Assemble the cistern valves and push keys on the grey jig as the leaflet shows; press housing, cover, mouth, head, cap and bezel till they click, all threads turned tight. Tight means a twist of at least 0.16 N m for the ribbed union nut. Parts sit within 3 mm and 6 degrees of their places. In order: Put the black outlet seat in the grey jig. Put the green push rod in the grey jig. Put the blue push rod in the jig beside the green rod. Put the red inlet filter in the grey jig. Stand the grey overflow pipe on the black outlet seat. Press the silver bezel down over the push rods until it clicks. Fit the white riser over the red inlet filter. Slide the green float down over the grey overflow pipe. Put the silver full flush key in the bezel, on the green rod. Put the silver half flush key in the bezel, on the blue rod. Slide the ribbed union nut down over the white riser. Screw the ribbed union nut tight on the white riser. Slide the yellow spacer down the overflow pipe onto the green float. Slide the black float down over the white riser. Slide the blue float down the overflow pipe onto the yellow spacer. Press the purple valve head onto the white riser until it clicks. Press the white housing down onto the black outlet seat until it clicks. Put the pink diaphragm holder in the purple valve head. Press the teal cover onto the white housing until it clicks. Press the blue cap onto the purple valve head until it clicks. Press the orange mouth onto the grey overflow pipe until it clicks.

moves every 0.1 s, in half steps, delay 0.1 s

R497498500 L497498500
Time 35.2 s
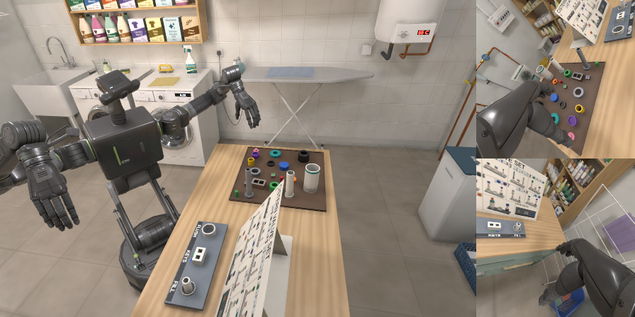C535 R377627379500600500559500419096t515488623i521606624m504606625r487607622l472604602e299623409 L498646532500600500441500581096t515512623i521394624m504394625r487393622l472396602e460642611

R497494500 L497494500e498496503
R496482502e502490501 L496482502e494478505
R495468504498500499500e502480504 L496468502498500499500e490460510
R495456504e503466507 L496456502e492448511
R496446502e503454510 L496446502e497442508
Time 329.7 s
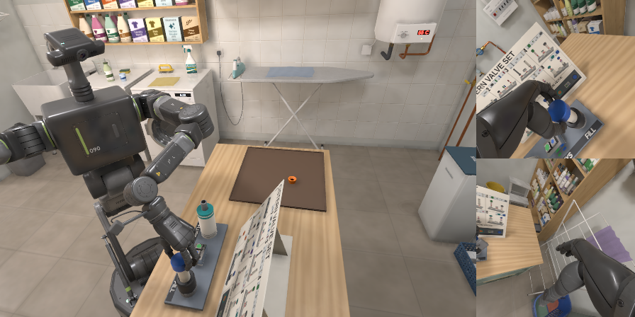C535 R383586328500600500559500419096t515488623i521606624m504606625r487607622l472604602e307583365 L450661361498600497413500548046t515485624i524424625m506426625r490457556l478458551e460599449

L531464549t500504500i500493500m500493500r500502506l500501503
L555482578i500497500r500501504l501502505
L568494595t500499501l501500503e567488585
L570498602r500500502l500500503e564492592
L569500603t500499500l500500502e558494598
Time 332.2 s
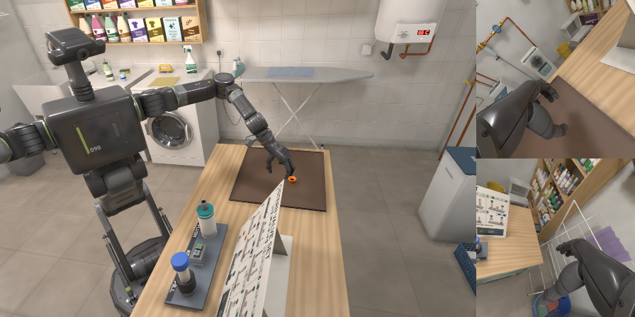C535 R384585329500600500559500419096t515488623i521606624m504606625r487607622l472604602e307582365 L534674469499600499413500549057t515489624i524417625m506417626r490460566l478461560e475608550

L571538573
L554536558501500498500
L538530539
L518518520
hold
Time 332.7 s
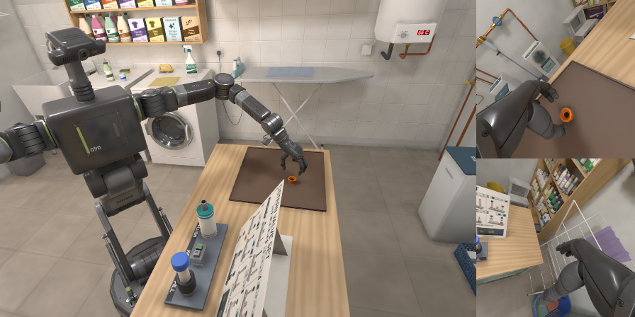C535 R384585329500600500559500419096t515488623i521606624m504606625r487607622l472604602e307582365 L549684484499600500413500549057t515489624i524417625m506417626r490460566l478461560e475609549

hold
hold
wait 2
L497496498
L495496497
hold
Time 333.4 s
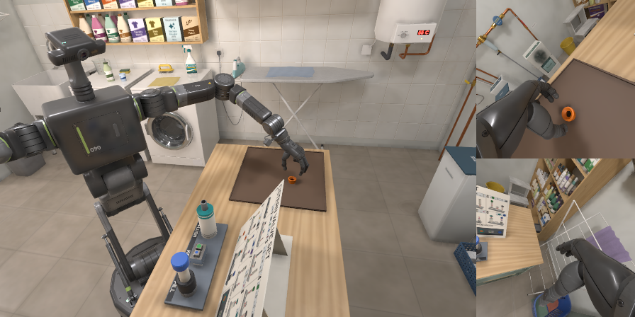C535 R384585329500600500559500419096t515488623i521606624m504606625r487607622l472604602e307582365 L549684484500600500413500549057t515489624i524417625m506417626r490460566l478461560e476609549

hold
L497498500
hold
L497506500t500495500i500505501m500505500
L497518500t501490499i499506500m500505499r500500499l501499499
L496532499t500498500i500502500m500502499r500500501l501500500
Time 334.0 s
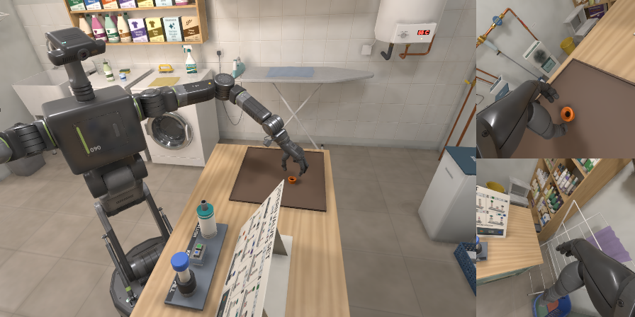C535 R383585329500600500559500419096t515488623i521606624m504606625r487607622l472604602e307582365 L548686484500600500413500549049t515485624i524421625m506421625r490460566l479461560e476609549

L497540500t500494500i500503500m500504499r501500500
L497540500t499502500i500501500m500501500r500500501
L497534500t500501500i500501500
L497520500
L497508500
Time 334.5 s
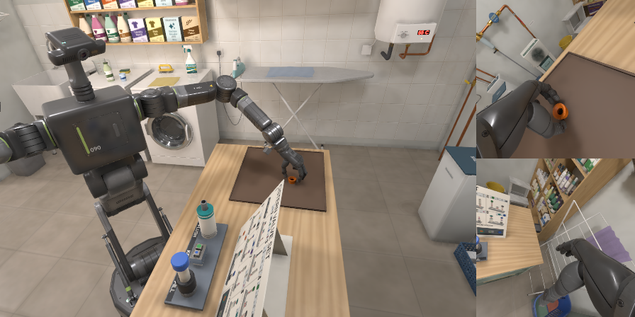C535 R384585329500600500559500419096t515488623i521606624m504606625r487607622l472604602e307582365 L548695484500600500413500549046t515484624i524423625m506423625r490460566l479461560e477611545

hold
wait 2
Lt500496500i500504500m500504500
hold
Lt500496500i500505500m500504500
Lt500496500i500504500m500504500
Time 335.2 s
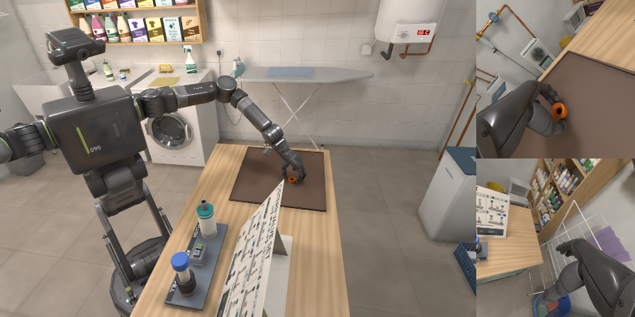C535 R384585329500600500559500419096t515488623i521606624m504606625r487607622l472604602e307582365 L548695484500600500413500549040t515481624i524426625m506426625r490460566l479461560e478611545

Li500504500m500504500
Lt500496500i500504500m500504500
Lt500496500i500504500m500504500
Lt499500500i500504500m500504500
Lt500494499i500503499m500502499
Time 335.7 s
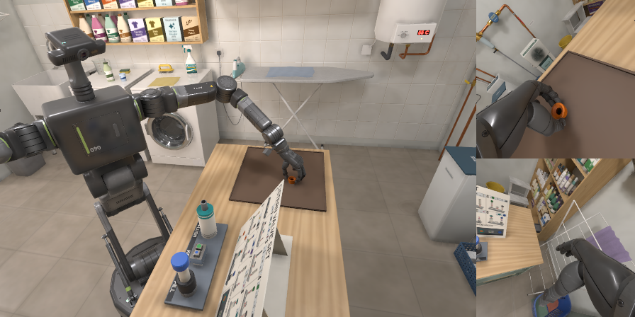C535 R384585329500600500559500419096t515488623i521606624m504606625r487607622l472604602e307582365 L548695484500600500413500549031t515477624i524431625m506431625r490460566l479461560e478611545

L497494500t502478494i499509498m500508497r500500497l500500498
L492476497500498500500t504463487i498515495m500515494
L484454488t504461484i497518494m500518493r500500497l501500497
L460438469t504462484i497521493m499520492r500500497l501499497
L436434452r500500497
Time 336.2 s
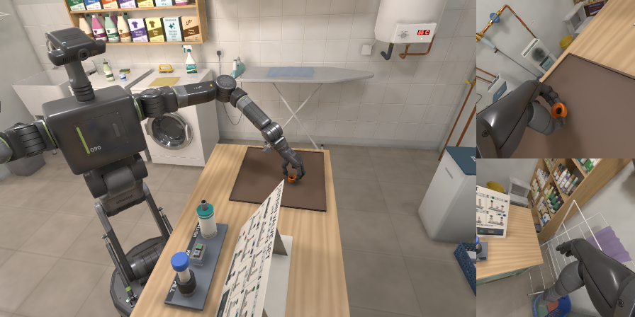C535 R384585329500600500559500419096t515488623i521606624m504606625r487607622l472604602e307582365 L546690482500600500412500548027t515474624i524432625m506431625r490460563l479461557e476610548

L421432442r500500497l500500498
L416436438r500500497l500500498
L418436436
L418438436r500499497l500499498
L418438436
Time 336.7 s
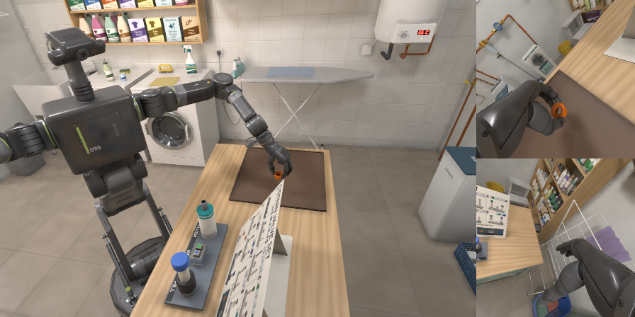C535 R383585329500600500559500419096t515488623i521606624m504606625r487607622l472604602e307582365 L527674467500600500412500548026t515474624i524433625m505433625r490460559l479460554e475608550

L416440435
L416438435r500499499l500499499
L418438436e521484456
Re496496502 L416436435e523478447
L416436435r500499499l500499499
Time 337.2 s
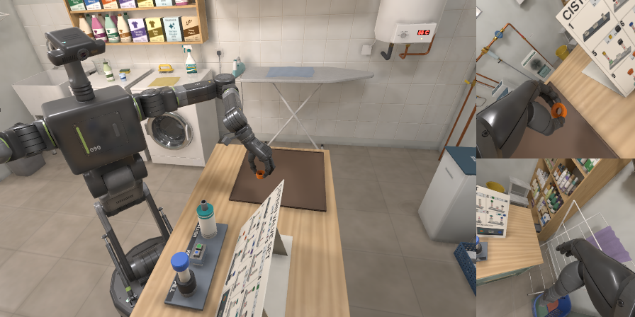C535 R383585329500600500559500419096t515488623i521606624m504606625r487607622l472604602e306582365 L507659451500600500412500548026t515474624i524433625m505432625r490459557l478459552e479605541

L416438438
L416440438
L413446436
L412454435e514464404
L409470431e510466397
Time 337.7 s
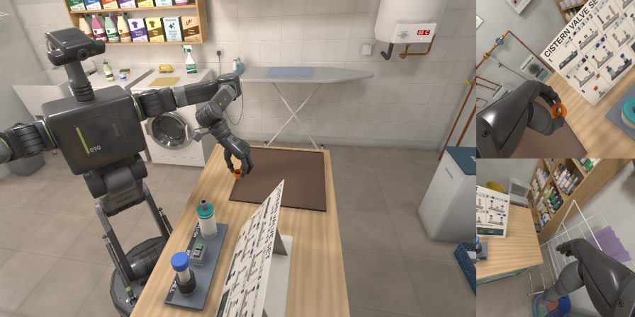C535 R383585329500600500559500419096t515488623i521606624m504606625r487607622l472604602e307582365 L486645435500600500412500548026t515474624i524433625m505433625r490458556l478458551e485599522

L406488428e502470386
L407510431e496484384
L415526437e492494394
L433536452
L456536469
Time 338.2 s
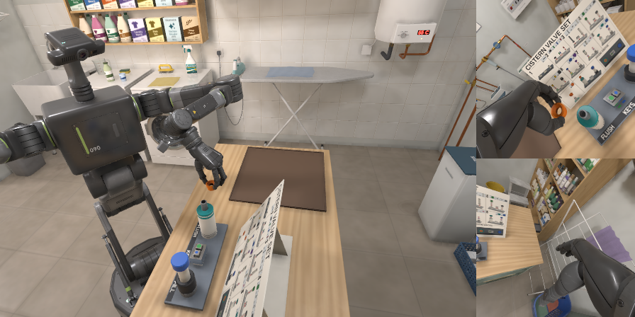C535 R383586328500600500559500419096t515488623i521606624m504606625r487607622l472604602e306582365 L464646418500600500412500548026t515474624i524433625m505433625r490458556l478458551e484595495

L478524487
hold
hold
hold
hold
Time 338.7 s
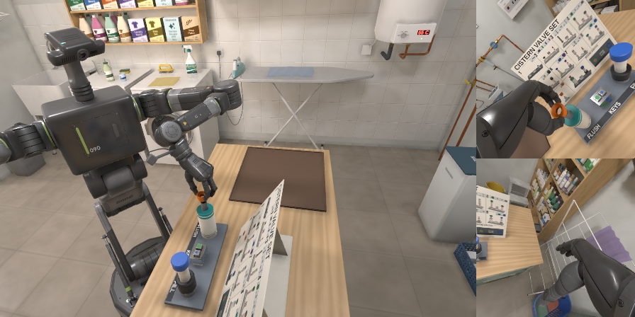C535 R383585329500600500559500419096t515488623i521606624m504606625r487607622l472604602e306582365 L460650415500600500412500548026t515474624i524433625m505433625r490458556l478458551e484596492

hold
hold
L502498504
hold
hold
hold
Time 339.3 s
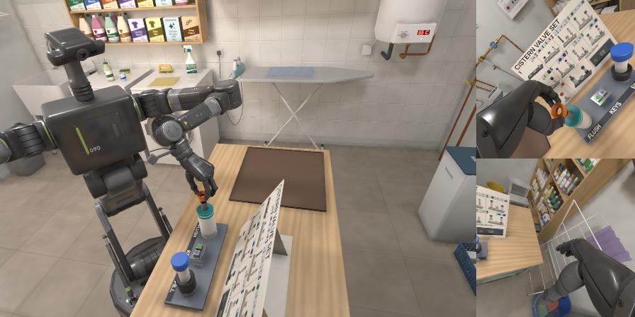C535 R383585329500600500559500419096t515488623i521606624m504606625r487607622l472604602e306582365 L460650415500600500412500548026t515474624i524433625m505433625r490458556l478458551e484596492

hold
L497508500502500497500
L497520500501500496500
L497526500501500496500
L499526502
L499524502
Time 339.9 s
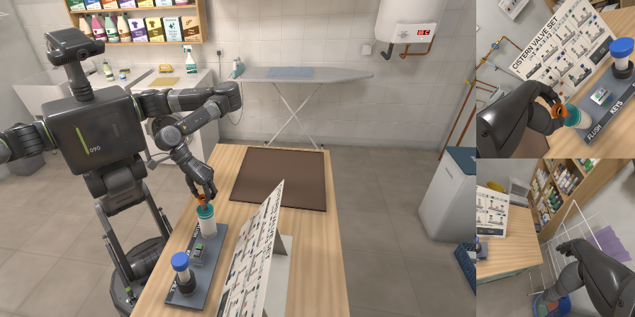C535 R383585329500600500559500419096t515488623i521606624m504606625r487607622l472604602e306582365 L460655415502600501412502548026t515474624i524433625m505433625r490458556l478458551e484599490

L500524503
L500524503
L499532504
L499530504
hold
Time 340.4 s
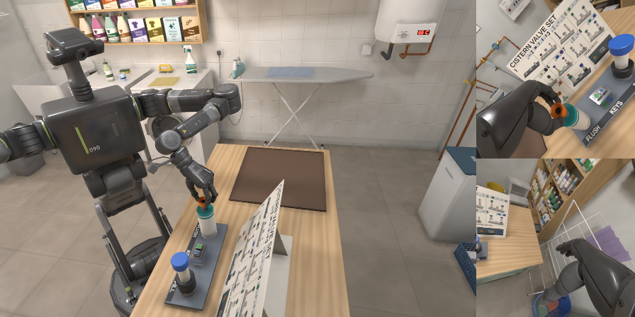C535 R382585329500600500559500419096t515488623i521606624m504606625r487607622l472604602e306582365 L460657414503600499412503548026t515474624i524433625m505433624r490458556l478458551e484600490

L502528504
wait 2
L501522506t502479494i499510498m501509497
L501518506t500499500i500500501m500501500e500500500
L499514504t500501500i500499500m500499500e498496496
L500508503t500501500i500499500m500499500
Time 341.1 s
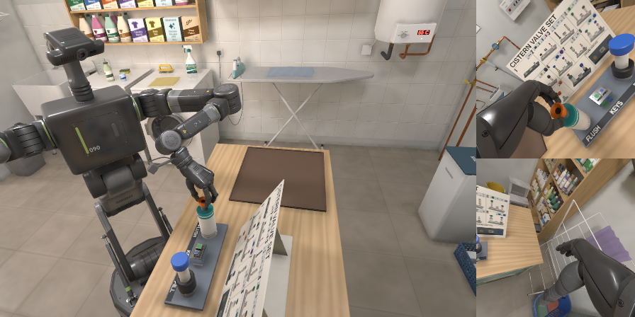C535 R383585329500600500559500419096t515488623i521606624m504606625r487607622l472604602e306582365 L460658415503600500412502548029t515476624i524432626m505432624r490458556l478458551e484600490

L502492501t500502500i500498500m500498500
L498480503t500503500i500496500m500497500
L497466505t500509500i500491500m500491501r500500503l501502502
L497450505t500507500i500493500m501492501r500501504l500501503
L494428513m501495501r500502507l501502506
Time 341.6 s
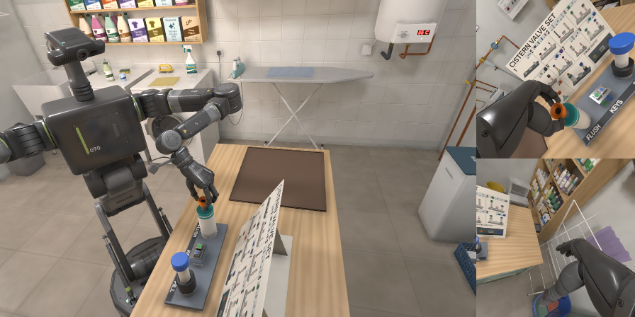C535 R383585329500600500559500419096t515488623i521606624m504606625r487607622l472604602e306582365 L460655415502600501412502548040t515481624i524426625m505426625r490458558l478459552e484597491

L487416525t500501500l500500504
L474428547r500501504l500500502e499462526
L462458564m501500500l500500502e502474531
L467496557r500500502e502492521
L478522538
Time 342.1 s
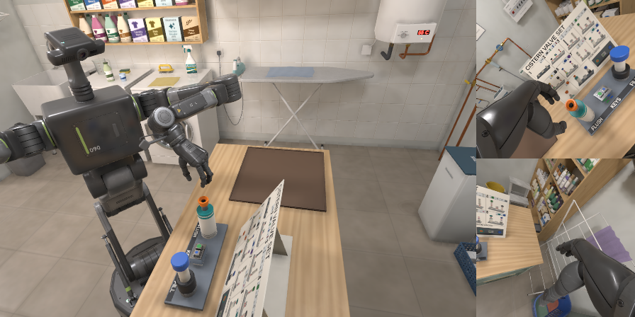C535 R383585329500600500559500419096t515488623i521606624m504606625r487607622l472604602e306582365 L454640424503600500412502548046t515484624i524424625m506423625r490460564l478460557e484591496

L490522517l500500501
hold
hold
L498498503l501501501
hold
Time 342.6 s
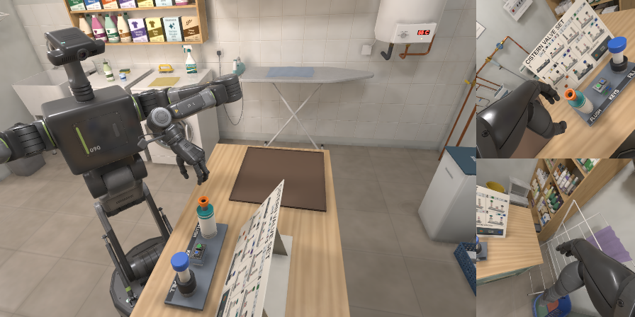C535 R383586328500600500559500419096t515488623i521606624m504606625r487607622l472604602e306582365 L453643427502600501412502548046t515484624i524424625m507423625r490460565l478460559e484592497

hold
hold
hold
hold
hold
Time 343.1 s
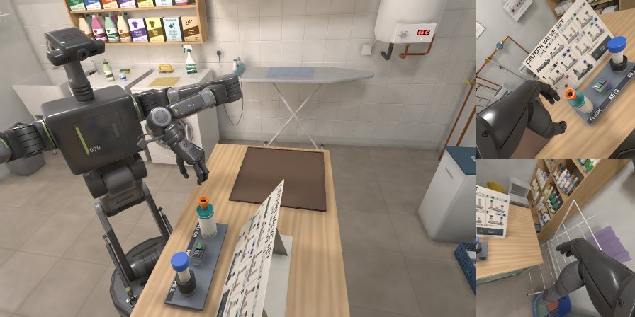C535 R383585329500600500559500419096t515488623i521606624m504606625r487607622l472604602e306582365 L453643427502600501412502548046t515484624i524424625m507423625r490460566l479461560e484592497

hold
hold
hold
hold
hold
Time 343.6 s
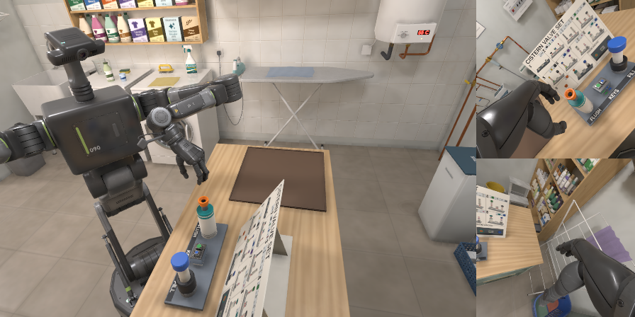C535 R383585329500600500559500419096t515488623i521606624m504606625r487607622l472604602e306582365 L453643427502600501412502548046t515484624i524424625m507423625r490460566l479461560e484592497

done
